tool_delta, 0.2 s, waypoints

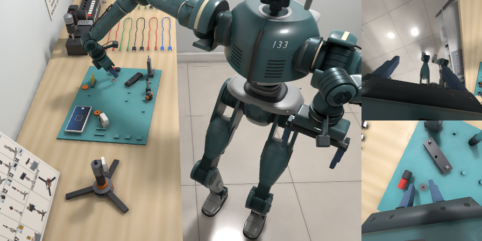R -314 973 1267, 32 92 22, 57 0 -82, 36. L 312 653 531, 0 100 0, -85 0 53, 110. Base. Camera 1025, 0 71 70, 100 0 0

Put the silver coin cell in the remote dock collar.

R498499502
